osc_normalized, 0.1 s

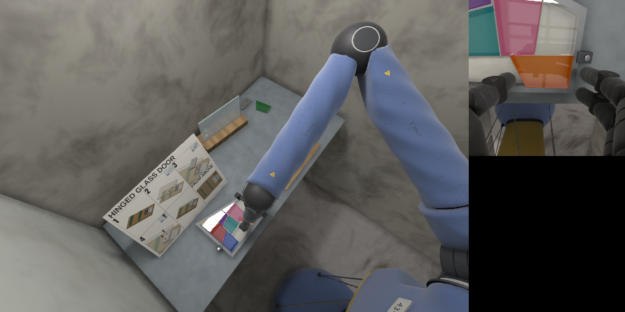R 586 -82 55, 4 -9 -99, 1 -100 9, 81, tips 0 -52 177, 15 52 178, -15 51 178. Base. Camera 465 131 990, 34 -35 -88, -77 -64 -4

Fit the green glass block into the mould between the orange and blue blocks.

[0.048, -0.083, 0.129, 0.005, -0.023, -0.013, -0.13, 0.000, -0.026, 0.000, 0.000, 0.024, 0.000, 0.000, 0.024, 0.000, 0.000, 0.000, 0.000]
